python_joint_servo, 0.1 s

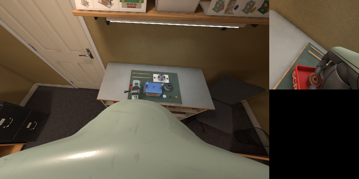R joints -1 -3 93 -7 -40 9, 610 16 28, 23 -2 -97, 97 -7 23, 16, tips 22 32 129, 23 80 131, 8 54 75, -13 51 67. Torso joints 833. Camera 95 3 915, 47 2 -88, 4 -100 0
arm.servo_j([-0.026, -0.053, 1.628, -0.116, -0.705, 0.150])
arm.gripper.move(0.016)
arm.move_thumb(0.022, 0.032, 0.129)
arm.move_index(0.023, 0.080, 0.131)
arm.move_middle(0.008, 0.054, 0.075)
arm.move_ring(-0.013, 0.051, 0.067)
torso.move(0.833)

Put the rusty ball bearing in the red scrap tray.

arm.servo_j([-0.026, -0.054, 1.630, -0.116, -0.706, 0.150])
arm.gripper.move(0.017)
arm.move_thumb(0.022, 0.031, 0.129)
arm.move_index(0.023, 0.080, 0.130)
arm.move_middle(0.009, 0.054, 0.076)
